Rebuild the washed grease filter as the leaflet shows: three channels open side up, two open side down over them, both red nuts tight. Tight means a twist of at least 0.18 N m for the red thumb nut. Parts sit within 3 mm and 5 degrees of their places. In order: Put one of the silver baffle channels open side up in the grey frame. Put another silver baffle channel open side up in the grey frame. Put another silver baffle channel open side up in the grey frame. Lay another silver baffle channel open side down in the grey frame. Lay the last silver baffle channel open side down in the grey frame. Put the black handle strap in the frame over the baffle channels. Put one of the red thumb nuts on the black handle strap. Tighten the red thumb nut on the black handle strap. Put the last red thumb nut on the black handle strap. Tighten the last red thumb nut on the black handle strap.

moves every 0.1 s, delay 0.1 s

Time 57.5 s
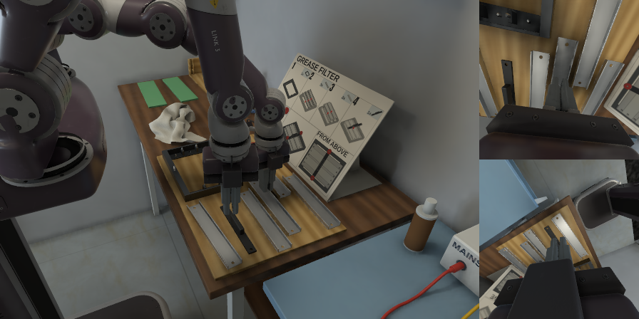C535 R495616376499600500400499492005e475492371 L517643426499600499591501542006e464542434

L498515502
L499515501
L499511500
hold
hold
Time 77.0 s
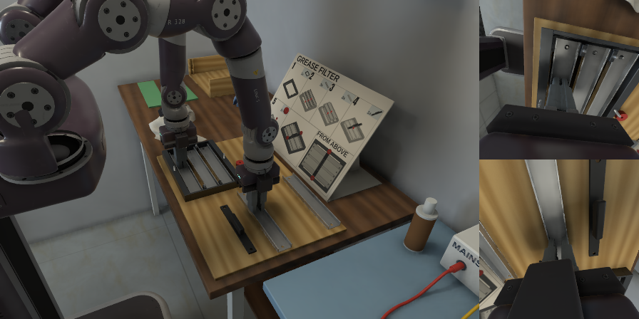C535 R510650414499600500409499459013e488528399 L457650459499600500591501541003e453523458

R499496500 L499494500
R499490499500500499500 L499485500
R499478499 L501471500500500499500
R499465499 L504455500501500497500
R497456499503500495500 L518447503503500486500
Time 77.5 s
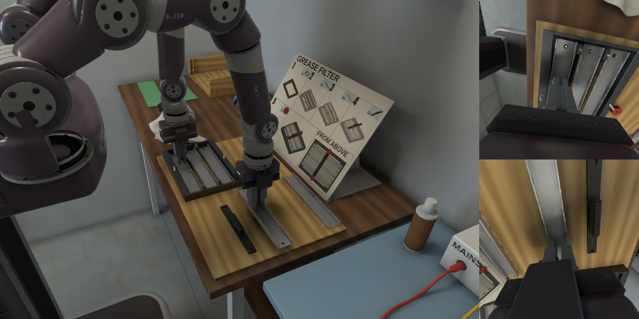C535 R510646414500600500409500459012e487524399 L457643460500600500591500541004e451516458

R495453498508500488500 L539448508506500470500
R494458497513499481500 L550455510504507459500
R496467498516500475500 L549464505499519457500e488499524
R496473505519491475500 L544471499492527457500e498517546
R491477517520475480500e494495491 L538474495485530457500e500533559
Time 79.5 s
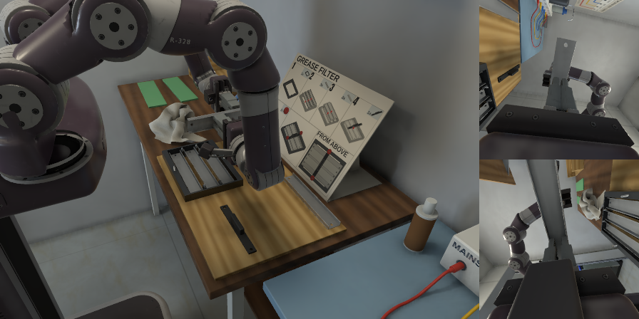C535 R487601440458500591500600500012e495534381 L498601454542500409500400501004e447540489

L499499499
hold
hold
L499499499500500500540
L499499499500500500540
L499499500500500500531
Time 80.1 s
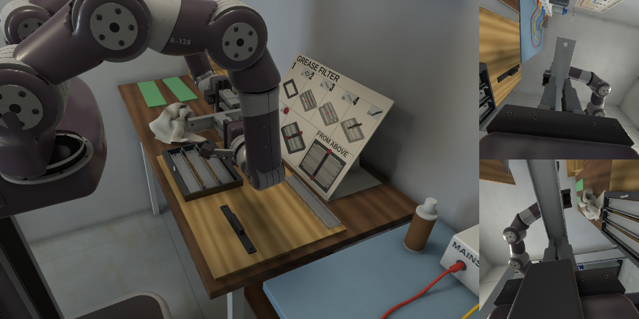C535 R487601440458500591499600500012e496534381 L498601454542500409501400501031e447540488

L499499500
L500499497
L502499492
L505499488
L507499485
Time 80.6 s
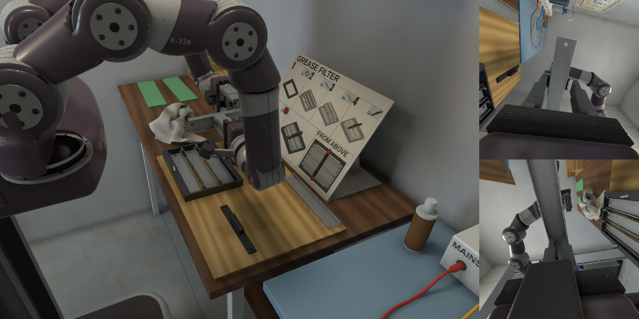C535 R487601440458500591499600500012e496534381 L499601451542500409501400501047e449540487

L506499485
L504499488
L502499493
L501499496
hold
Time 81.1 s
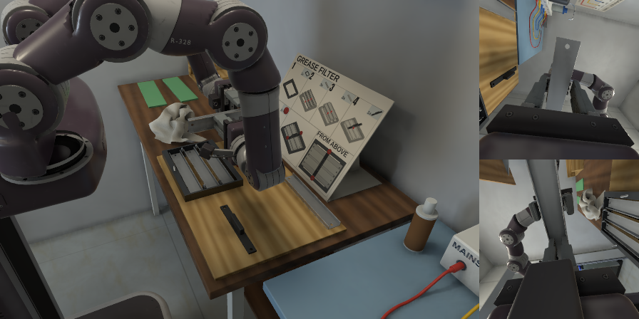C535 R487601440458500591499600500012e496534381 L502601446542500409501400501047e450540483

L499499500
hold
L499499500500500500479
hold
hold
hold
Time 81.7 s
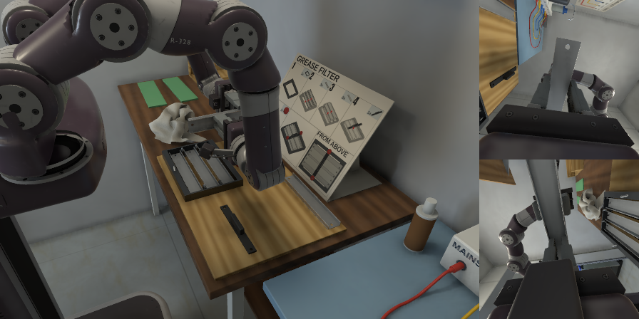C535 R487601440458500591499600500012e496534381 L502601446542500409501400501035e451540483

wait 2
R498499500500500500494
hold
R499500499500500500504
hold
R501499496
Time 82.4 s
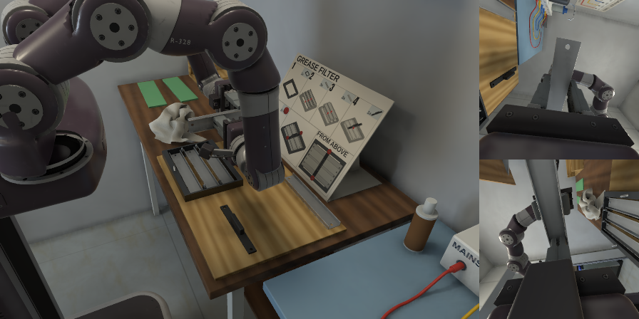C535 R487601440458500591499600500004e496534381 L502601446542500409501400501035e451540483

R503499491
R508500486498504501500 L497499503
R512502484493510503500 L494499509
R515506486487519506500 L493501513500494504500
R518509490481528509500 L495503514500484511500
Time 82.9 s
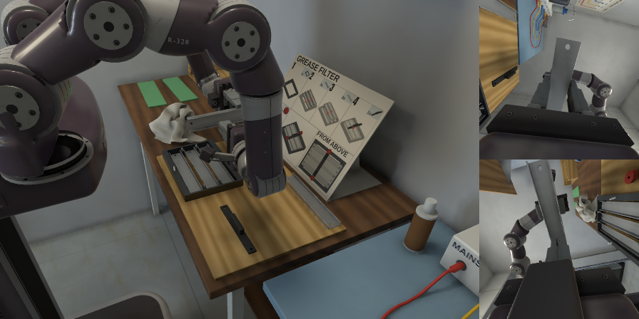C535 R492602434467505594496600493004e496532376 L501601449543500410501400501035e450540485

R519513492475533509500 L498506514500474519500
R521515489471534508500 L498510515502466525500
R523518485468534507500 L496515516506462529500
R525519482466535507500 L494519518511461533500
R526519479467535508500 L490522521515462535500
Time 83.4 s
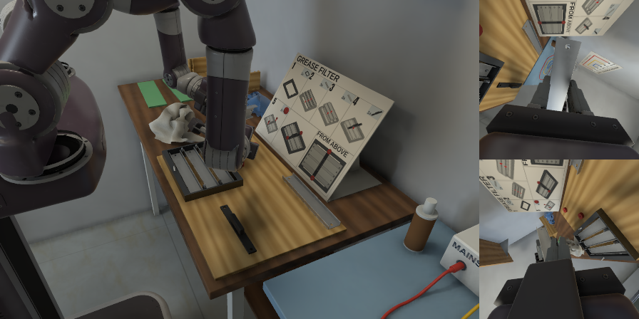C535 R505611426525556579461581455004e485510378 L499608458581537453545411508035e442519480

R526519477469537510500 L485523524517463537500
R524517477475537512500 L481523524514464537500
R520514480481535513500 L478522524508463537500
R520513489485527515500 L472523515502470538500
R521513503485513519500 L462527498495484542500
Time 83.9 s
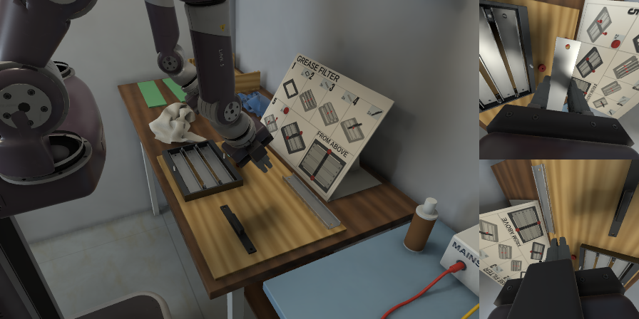C535 R516620416541586531422551463004e477503388 L490620470553584507579447532035e442505462

R525513513484504522500 L459533489491495541500
R529513518484500523500 L464538490492500532500
R533513520487500521500 L475537493495501519500
R538515522489500516500 L487528496498500508500
R536521521493500510500 L495517499500500502500
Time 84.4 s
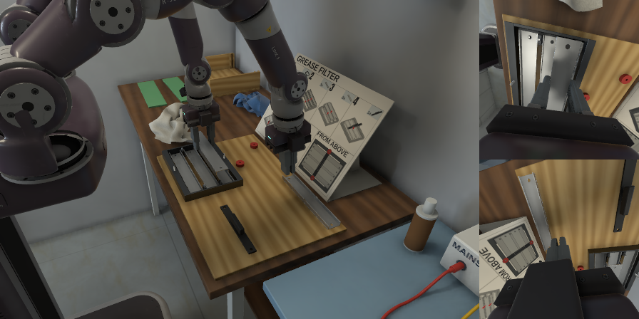C535 R531628425506600504408507461004e487516396 L473638467500600500591500542035e450513461

R527530516
R516533510 L500501499
R507527504 L500499499
R501516501
R499507500
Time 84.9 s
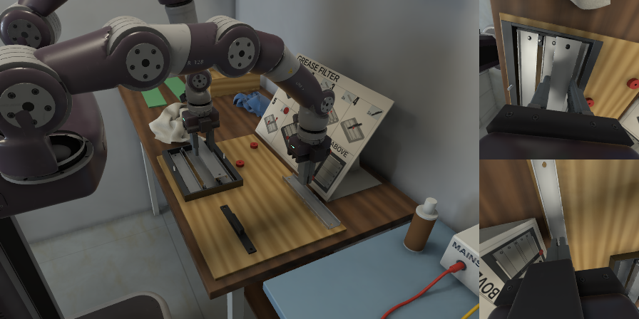C535 R542642431499600500408499460004e494544401 L472642467500600500591500542035e452517461

hold
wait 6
R499499499
hold
hold
R498506501 L499504499
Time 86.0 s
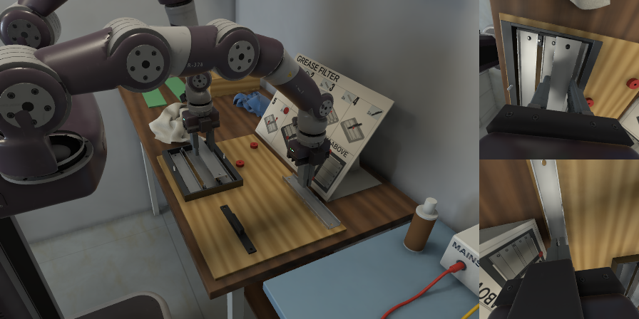C535 R542643431500600500408500460004e494546401 L472642467500600500591500542035e452517461

R498513502 L499509499
R498516502 L499512499
R499514501 L500511500
R499508500 L499509500500499500500
L499506499
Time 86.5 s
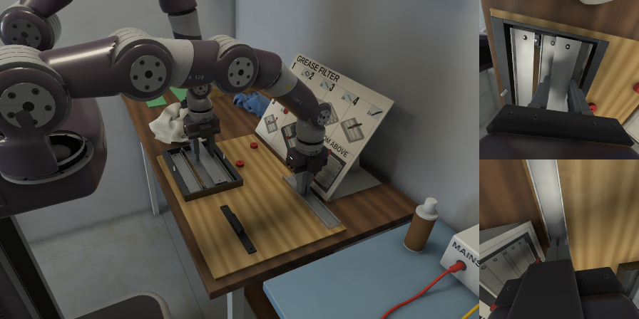C535 R542650432499600500408499460004e493553401 L473647467499600500591500542035e454522461

L499503499
hold
hold
hold
hold
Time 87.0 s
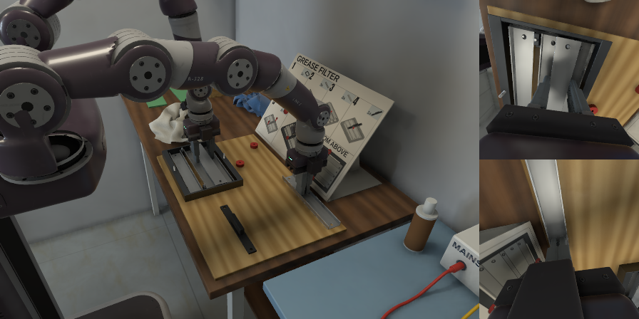C535 R542650432500600500408500460004e493553401 L473648466500600500590500543035e454523462

R499499500500500500511 L499501500500500500512
hold
hold
hold
R498494499 L499496500
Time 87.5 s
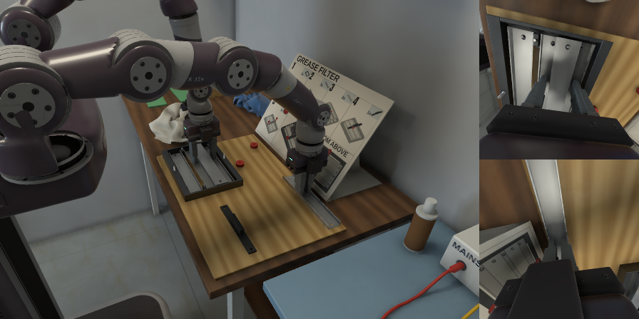C535 R542650432500600500408500460012e493553401 L473648466500600500590501543047e454523462

R498486499 L499491499
R497472498 L499481499
R493457496 L499470500
R482453489502500498500 L503462501502500494500
R465461479504500494500 L511458503504500485500
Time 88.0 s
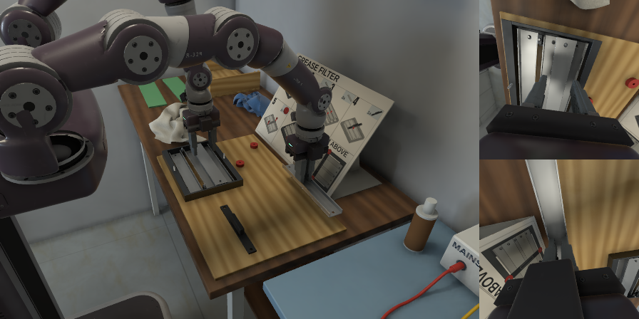C535 R539635430501600502408502460012e492533400 L473637467503600501590497543047e450513461

R456471474507500488500 L517460504506500477500
R457477475511500482500 L520465505507500470500
R463481478514500478500 L522470504506508465500
R468483481516500476500 L525473498502522464500
R473482491517492478500 L526476490496531463500
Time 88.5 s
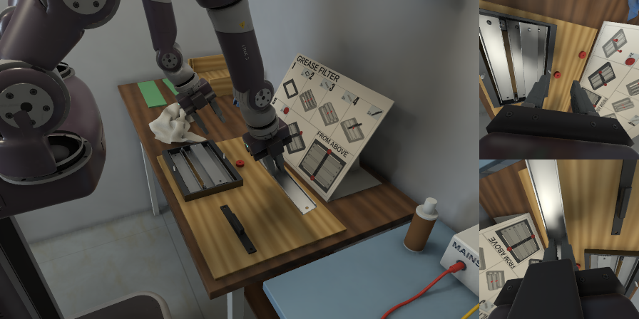C535 R520624419531593520414537464012e480508393 L483620469550586507581451533047e440502460

R475481508517478483500 L525476486489533461500
R475480522520467486500e517503485 L520475486484534461500e498522532
R471479528527461488500e517504492 L515475487483535462500e504550555
R469477528534460491500e534529469 L509478488485538463500
R470477524538460492500 L503482489490541466500
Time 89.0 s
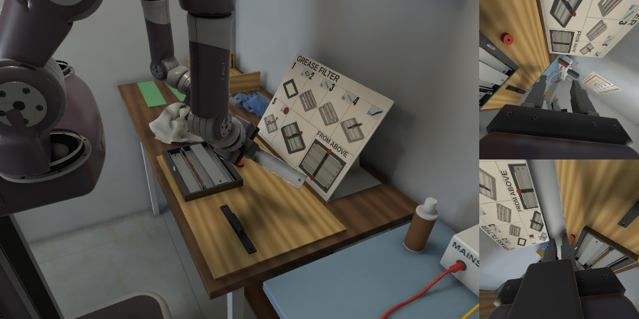C535 R506613426533564569451575454012e481506385 L495607462581533451543410509047e438517481

R471477518538460491500 L500485489496539471500
R472478512535460489500 L499490488500534476500
R474483508530462488500 L501494486501525482500
R477488508524467487500 L503496485501515489500
R481492510517475490500 L503498488500507495500
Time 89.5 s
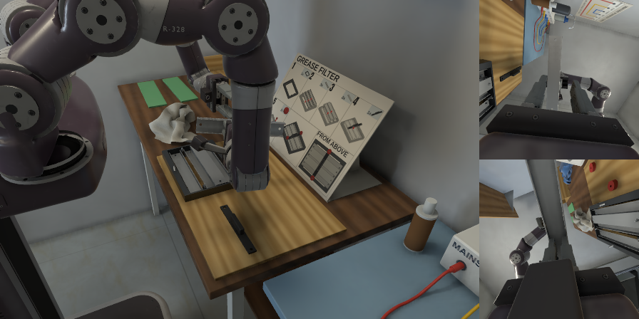C535 R492602435476509597490599488012e496527375 L497601456545501411503400500047e445538490

R486496513509485494500 L501499494
R491498511504493497500
R495499506
hold
hold
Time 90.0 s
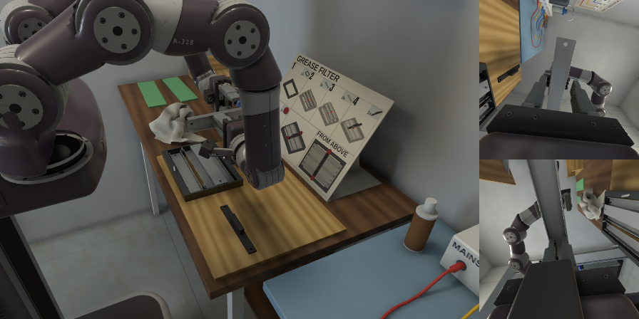C535 R487600440458500591499600499012e496533381 L498601454542500409500400500047e447540488

hold
hold
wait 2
R499499499 L501499495
L504499491
L506499487500500501500
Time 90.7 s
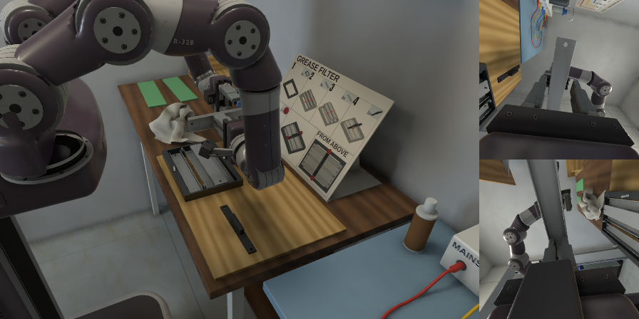C535 R487601440458500591499600499012e496534381 L498601453542500409500400500047e447540488

L506499486
L505499488
L503499491
L501499495
hold
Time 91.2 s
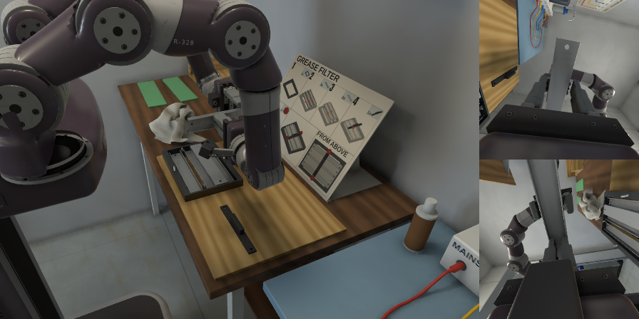C535 R487601440458500591499600499012e497534381 L501601447542500409501400500047e450539484

hold
hold
L499499499500500500479
hold
hold
hold
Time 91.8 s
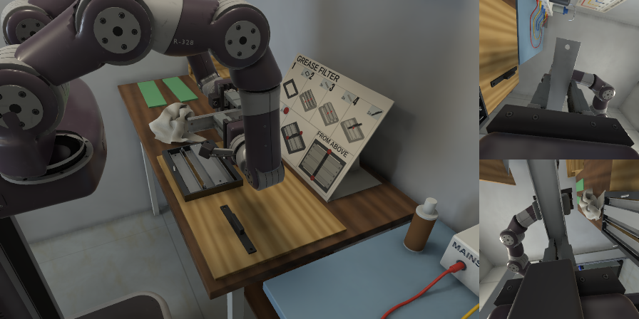C535 R487601440458500591499600499012e497534381 L502601446542500409501400500035e450539483

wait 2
R499499500501500499494
hold
R499499500500500500505
hold
R500499496 L497499503
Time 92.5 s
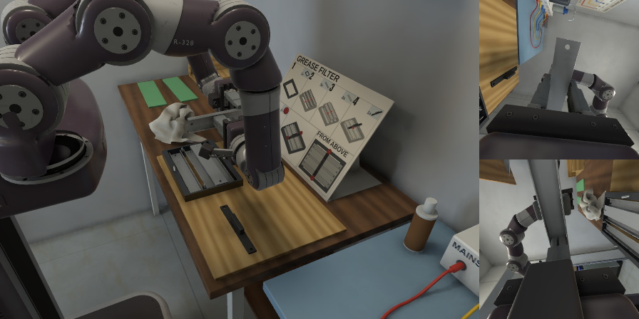C535 R487601440458500591500600500005e497534381 L502601446542500409501400500035e450539483

R503499491 L494500510
R507500486498503501500 L493501513499494504500
R511502483494509504500 L494503513498485511500
R513505483489518507500 L495506511498475518500
R514508487484526510500 L494509510499467525500
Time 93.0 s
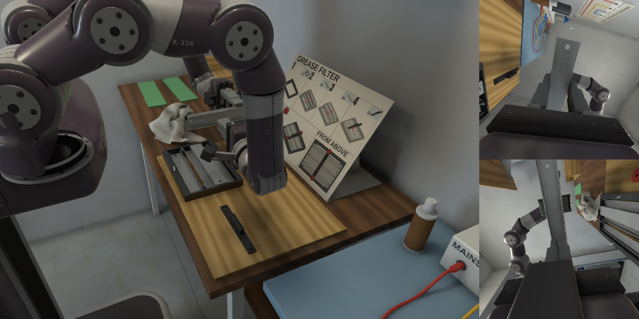C535 R490601435463503593497600496005e497532376 L500602451551502414509400502035e447537486

R516511489479531511500 L492513511502463530500
R518514487474534511500 L488518514507462533500
R519516484470534509500 L483521516512463535500
R519518480468533508500 L478523517516465537500
R520519476467533507500 L473524518515465538500
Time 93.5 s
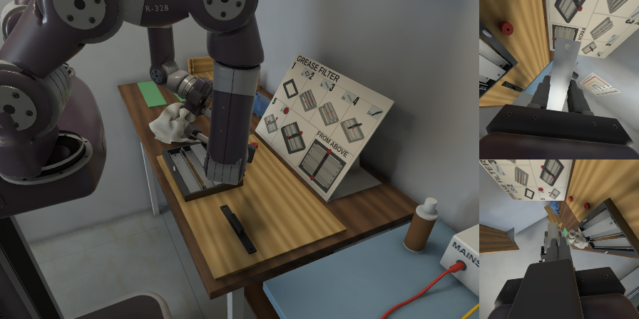C535 R500608427514539591468589467005e491516373 L495610459581546464554417516035e441515476

R520520472468533508500 L468524519511464538500
R520519470471535510500 L460526510506472541500
R521517469474537512500 L450529496498486546500
R506520472476530519500 L450533488492496542500
R480526476475515530500 L458537489493500532500
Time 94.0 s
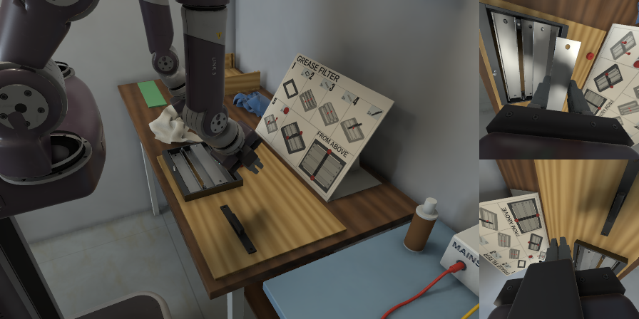C535 R511619412544582538429557459005e478503386 L474625465532594507586468541035e441503457

R466531478477504533500 L471536493496501520500
R466535480482500528500 L487527496
R475534486489500519500 L496516499
R488526493495500509500 L499506500500500500500
R496516498
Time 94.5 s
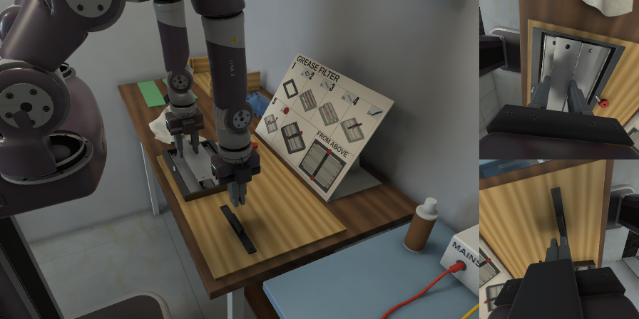C535 R498636401501600501409502459005e483510392 L462641462500600500591500542035e449514459

hold
hold
hold
hold
hold
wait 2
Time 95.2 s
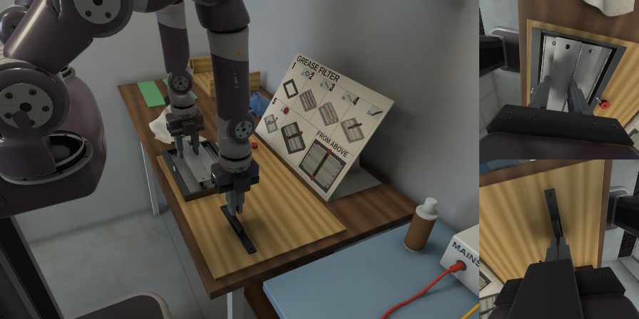C535 R497640401499600500409499459005e485514393 L462641462500600500591500542035e450515459

hold
R499500500
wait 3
R499499500500500500527
hold
hold
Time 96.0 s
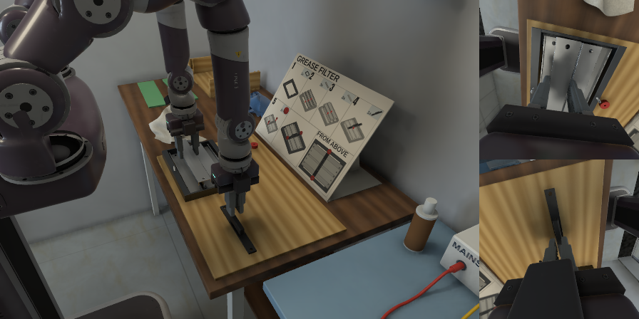C535 R497640401499600500409499459032e485514393 L462641462500600500591500542035e450515459

hold
R500502499 L499503499
R500506499 L500509499
R500512499 L500512499500499500500
R500517498 L500511500
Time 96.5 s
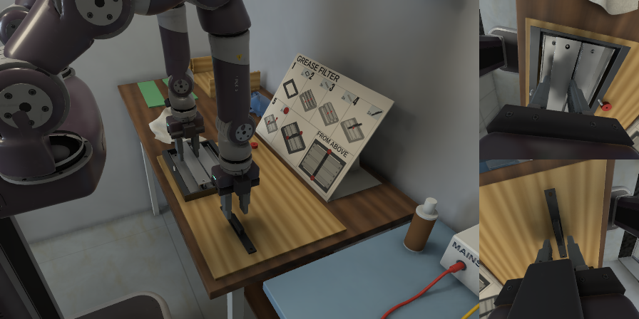C535 R497643401499600500409499459032e486517394 L462645462499600500591500542035e451518459

R499517498 L499508500
R498513499 L499503500500500499500
R499507500
R499502500
R499500499
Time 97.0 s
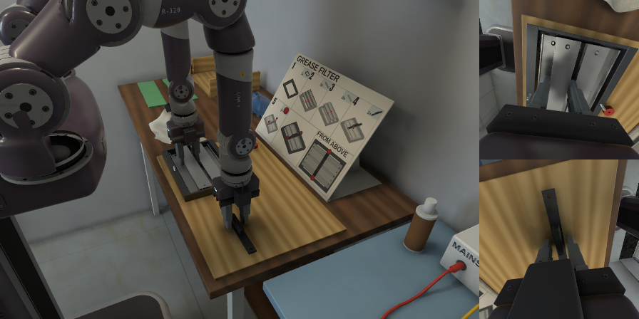C535 R497649400499600500409499459032e488523395 L462647462500600500590500543035e452520459

hold
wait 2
R499499500500500500474 L499499499500500500510
L499499499500500500504
L499499500
hold
